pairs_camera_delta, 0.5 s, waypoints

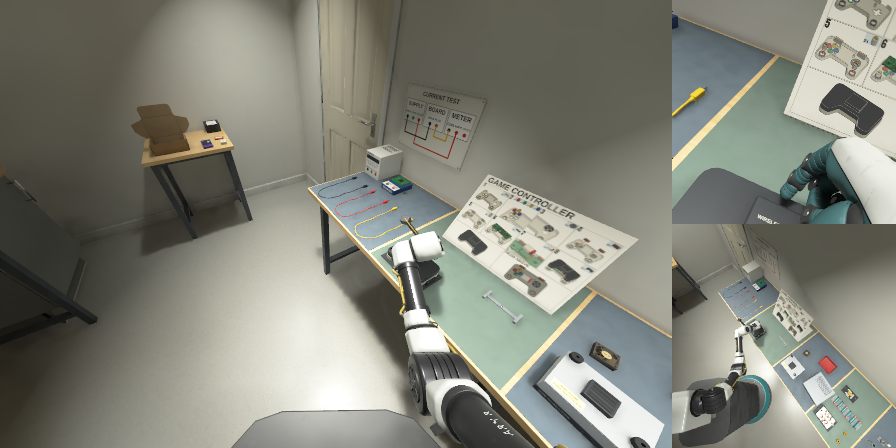R 300 105 820, -15 49 86, 85 -38 36, 33, tips 14 14 125, 15 80 126, 6 44 74, -10 40 65, -22 39 59. Base. Camera 691, 0 -76 -66

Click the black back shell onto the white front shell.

position x=-11 y=-35 z=-73 rotation rx=+0.1 ry=+0.0 rz=+0.0 thumb thumb_x=+1 thumb_y=+0 thumb_z=+0 index index_x=+1 index_y=-1 index_z=+0 middle middle_x=+0 middle_y=+0 middle_z=+0 ring ring_x=+0 ring_y=+0 ring_z=+1 little little_x=+0 little_y=+0 little_z=+0 | base forward=+0 left=+0 turn_left=+0.0
